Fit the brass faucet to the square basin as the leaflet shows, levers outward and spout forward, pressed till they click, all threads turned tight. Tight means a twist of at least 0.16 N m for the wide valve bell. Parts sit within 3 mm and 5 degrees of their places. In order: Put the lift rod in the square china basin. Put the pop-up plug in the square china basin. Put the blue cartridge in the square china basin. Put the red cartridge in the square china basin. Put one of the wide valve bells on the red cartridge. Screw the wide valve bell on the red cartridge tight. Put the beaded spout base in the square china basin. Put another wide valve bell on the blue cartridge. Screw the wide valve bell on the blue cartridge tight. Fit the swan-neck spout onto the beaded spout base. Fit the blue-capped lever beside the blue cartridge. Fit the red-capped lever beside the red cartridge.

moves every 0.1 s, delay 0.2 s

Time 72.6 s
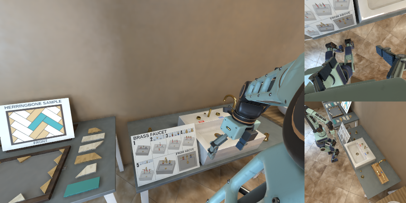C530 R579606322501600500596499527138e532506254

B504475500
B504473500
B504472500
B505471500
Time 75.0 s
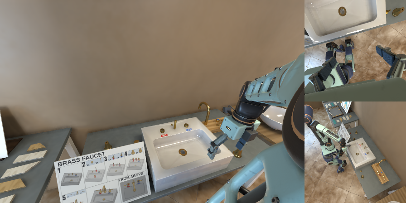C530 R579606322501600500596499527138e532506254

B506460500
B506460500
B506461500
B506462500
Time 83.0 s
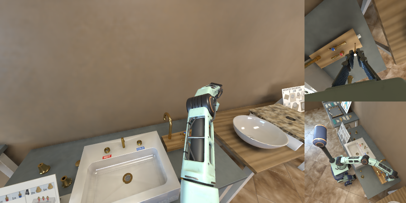C530 R601638411501600500600499502013e549559340

R456476479499496500500
R449483476499494500500
R446487476499493500500
R445487477498493500500e463469475
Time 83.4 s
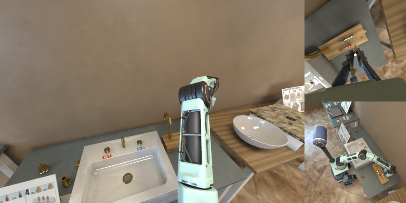C530 R587628404501600500600499507013e538545335

R444487482498493501500e467476477
R443487488498493501500
R442486494498493501500
R441485499498493501500
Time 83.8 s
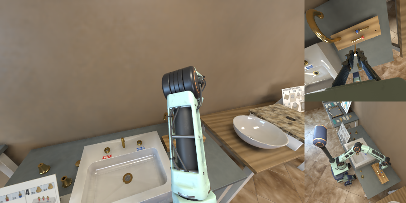C530 R562623396501600500598499518013e521530323

R443485503499493500500
R443485507499493500500
R444485510499494501500
R449486513500496501500e482507502
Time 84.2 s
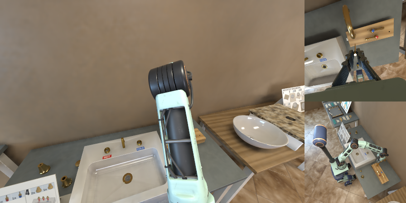C530 R537616396501600498596500529013e511525316

R461489511500497501500e485507503
R474493507
R488497504
hold
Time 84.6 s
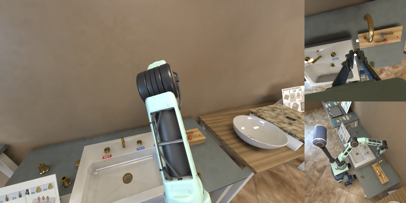C530 R517610401501600497594500534013e504527316

hold
hold
B500501500
B500504500
B500508500
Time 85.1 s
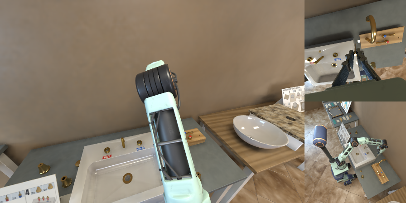C530 R515610401500600497594501534013e503528317

B500513500
B500518500
B499522500
B499525500
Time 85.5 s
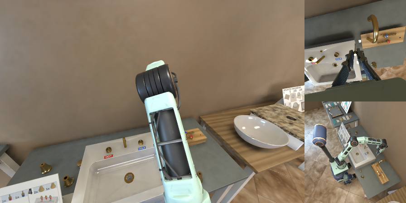C530 R515610401500600497594501534013e503528317

B499528499
B500531499
B500533500
B499535500
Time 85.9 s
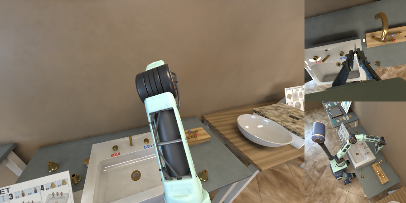C530 R515610401500600497594501534013e503528317

B499536500
B499537500
B499538500
B499537499
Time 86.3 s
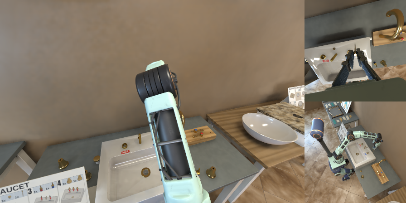C530 R515610401500600497594501534013e503528317

B500536499
B500534500
B499532500
B499530500
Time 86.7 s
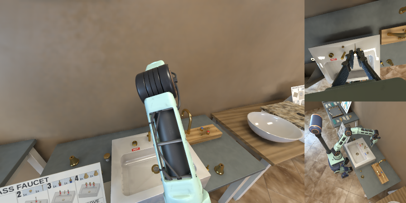C530 R515610401500600497594501534013e503528317

B499527500
B500524500
B500520500
B500516500
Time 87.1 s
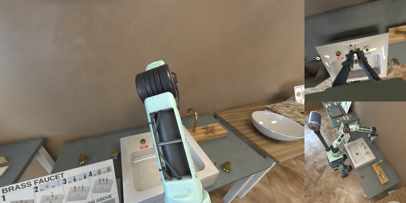C530 R515610401500600497594501534013e503528317

B500511500
B500507499
hold
hold
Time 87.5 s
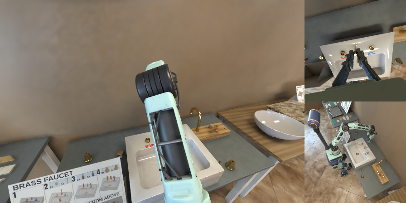C530 R515610401500600497594501534013e503528317

hold
R501505500
R501509500500499500500
R502511500
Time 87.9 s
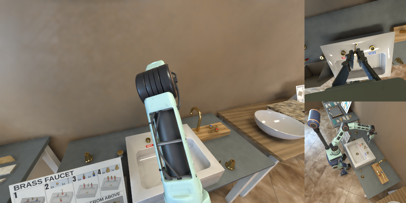C530 R515610401500600497594501534013e503528317

R502511499
R501507499
hold
hold
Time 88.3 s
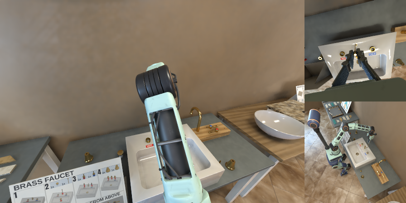C530 R516615401500600497594501535013e503528317

R501505495
R503511491
R503514492501500500500
R501514494
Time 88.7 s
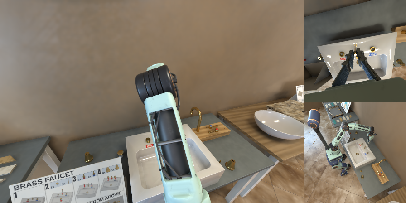C530 R516616400500600497594501535013e503528317

R500514497
R500516499
R500519500
R500521500
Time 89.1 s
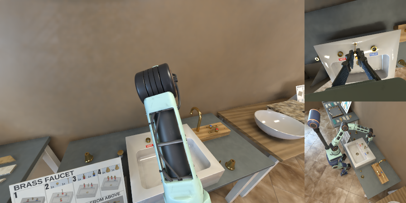C530 R517622398500600498594501535013e503527316

R500520500
R500517500
R501512500
R501508500
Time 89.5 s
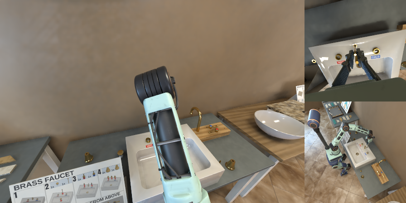C530 R517631398500600498594501535013e502529318

R500504500
hold
hold
R500502500500500500516
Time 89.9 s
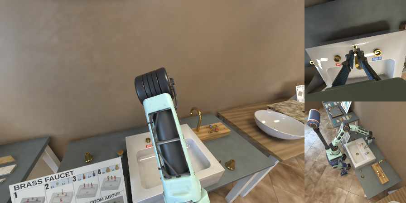C530 R517635398500600498594501535013e502530319

hold
hold
hold
hold
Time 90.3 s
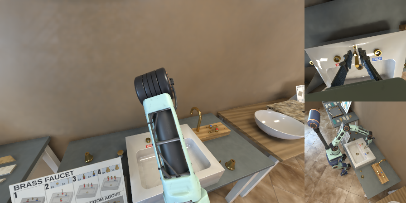C530 R517635398500600498594500535029e502531319

hold
hold
R500490500
R499479500500500500533
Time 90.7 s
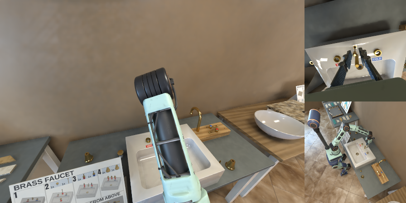C530 R517635398500600498594500535029e502530319

R495471499500498500500
R487470497500494500500
R469481490500486500500e491491484
R451495484500480500500e485492483
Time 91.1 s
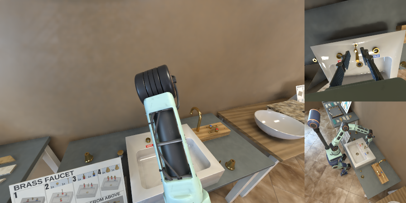C530 R515626397500600498593500537047e503528317

R442504481500475500500e484494484
R443506481500472500500
R442508480500470501500
R442508481500469501500
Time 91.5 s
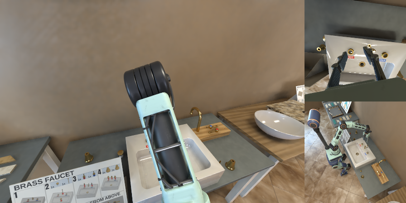C530 R494624391501600499576500565062e498524309

R443508482500470501500
R443511481501471501500
R446520482501474501500
R451529484500477501500e478513502
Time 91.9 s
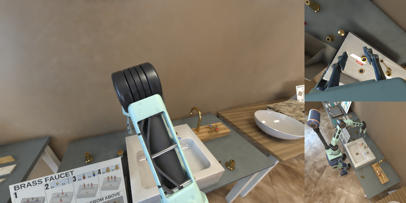C530 R468628383501600499539501592062e492524305

R461541488500483501500
R471550490500490500500
R484554494500496500500
R492553498
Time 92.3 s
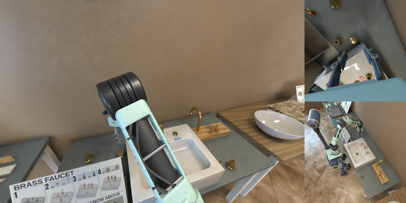C530 R449643377501600500508500600062e483530306

R498542499
R501527500
R501513500
hold
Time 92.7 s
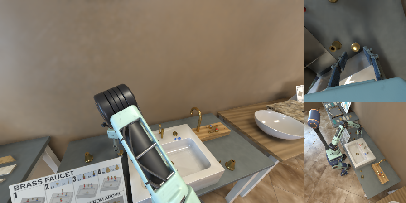C530 R445664375501600499506501600062e476540313

R500500500
hold
R500501501
R500506501501500501500
R499513500
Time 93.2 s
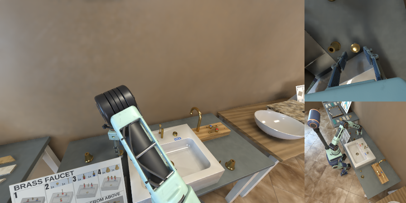C530 R445665376500600500506500600062e476541314

R500519500
R500520500
R500517500
R500513500
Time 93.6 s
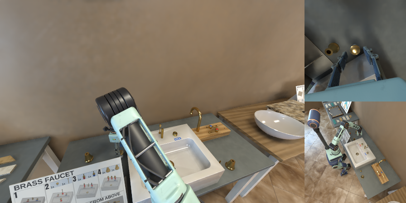C530 R445672376500600500506500600062e475543315

R500507501
R500503501
hold
hold
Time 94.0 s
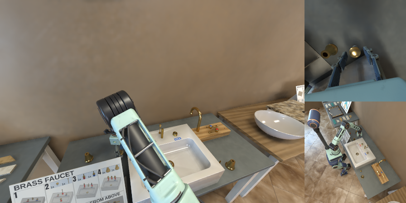C530 R445676376500600500506500600062e474546317

R500500500500500500460
R500500500500500500460
R500500500500500500460
R500500500500500500460
R500500500500500500460
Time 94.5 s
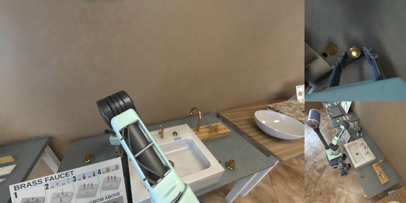C530 R445677376500600500506500600055e474547317

R500500500500500500490
R500500500500500500490
R500500500500500500490
hold
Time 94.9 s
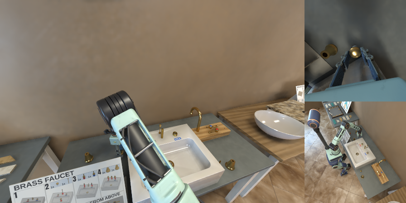C530 R445677376500600500506500600041e474547317

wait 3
R500489499500501500500
R500477499500502500500e502488490
R500461500500505500500e504481484
R501449499500508500500
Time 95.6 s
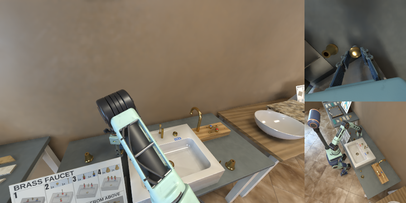C530 R445673376499600501507499600040e474546317

R503442498499511500500
R507440496499514500500
R518445491499515499500
R530454484499516499500
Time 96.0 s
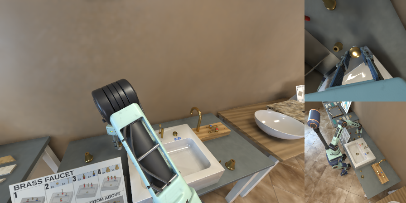C530 R447647375499600501524499597040e480531306

R541469478500517500500
R549485474499518500500
R553498472499518499500e524479476
R556506473499519499500e522483479
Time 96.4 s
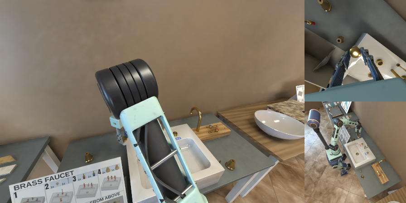C530 R460633367499600502545499589040e489521297

R555510476499518499500
R557511480499518499500
R559511486499518499500
R559511492499516499500
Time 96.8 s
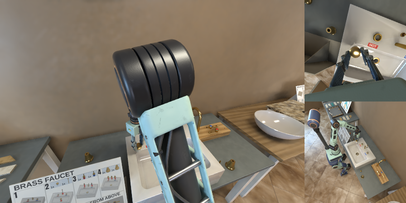C530 R485636355499600501568500573040e500513287

R560514500500515499500
R558516507500513499500
R552522510500510499500
R545528510500508500500
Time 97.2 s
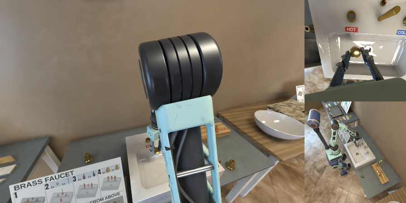C530 R511641353499600501584500554040e508511287

R528527506
R513523503501501499500
R503513500
hold
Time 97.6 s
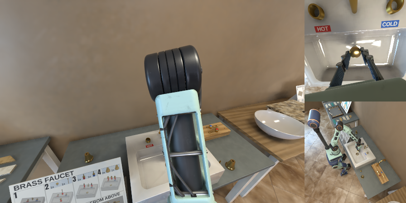C530 R527653356499600500589501546040e509516300

hold
hold
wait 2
R502505495
R505511490
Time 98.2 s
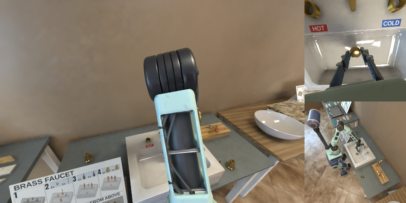C530 R528655356500600501589500546040e509517302

R506514489
R505515489
R503514493e498506509
R501514498e496508511
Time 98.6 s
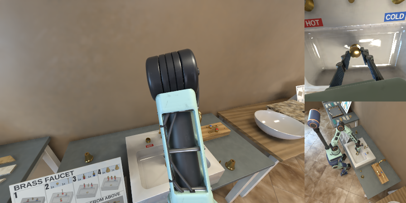C530 R529659352500600501589500546040e510518304

R500516500499500500500e499509514
R500517500
R500514500
R500509500
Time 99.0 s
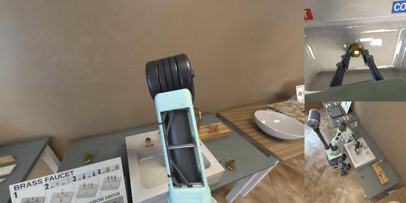C530 R530666351500600500589500546040e510521309

R499504500
R500501500
hold
hold
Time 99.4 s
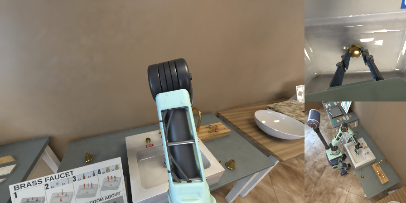C530 R530670351500600500589500546040e510523313

R500500500
hold
hold
hold
R500500500500500500519
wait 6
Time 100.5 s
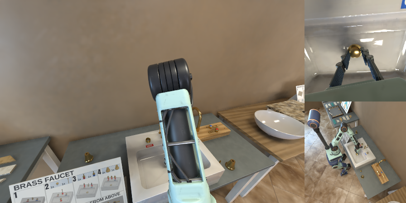C530 R530670351500600500589500546051e510523312

hold
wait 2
R500491500500500500489
R501481500500501500500
R509468500500505500500
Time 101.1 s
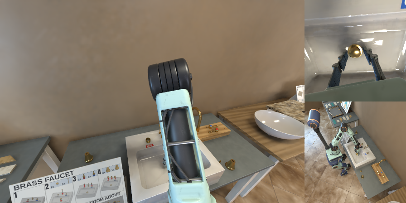C530 R530670351500600500589500546060e510523312

R521461500500510500500
R536467501500515500500
R549477502499518500500
R555483503499520500500
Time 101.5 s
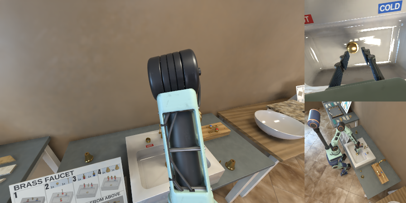C530 R535657351500600501592500539049e511517302

R557485502499523500500e511504510
R557486501500524499500e510506513
R556486502500523499500
R556485502500522499500
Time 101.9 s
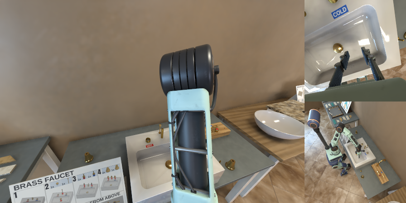C530 R557648351499600500600501509049e518516303

R557486503500522499500
R557490502500520500500
R557496502500518500500
R554510502500514499500
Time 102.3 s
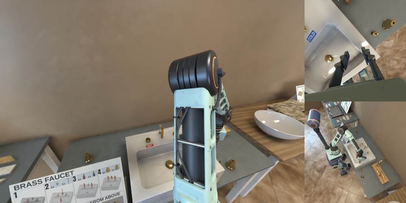C530 R583641351500600501597500474049e525519310

R546526502500509499500e528528529
R532539501500505499500
R518545501
R507539501501500499500
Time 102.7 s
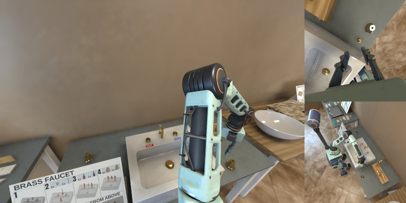C530 R608648352499600500588500453049e540533324

R502527501
R499513500
hold
hold
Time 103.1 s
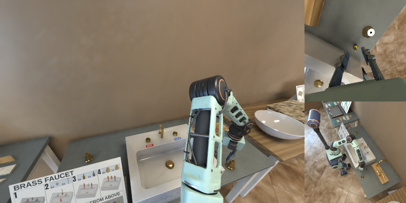C530 R611662352499600500588500452049e545538328

hold
R500507499
R500514498
R501520498
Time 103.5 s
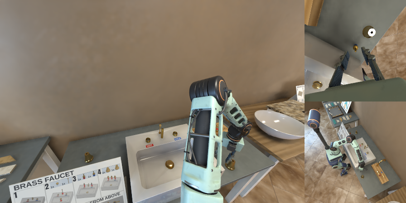C530 R611663352500600500588500453049e545538328

R500523499
R500524500
R500522500
R500518500e502512508
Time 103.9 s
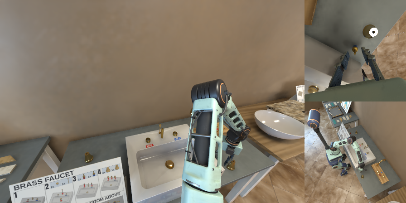C530 R611672351500600500588500453049e549544331

R500512500e500509506
R500506501e501504502
R500503500e501501500
Re501500500
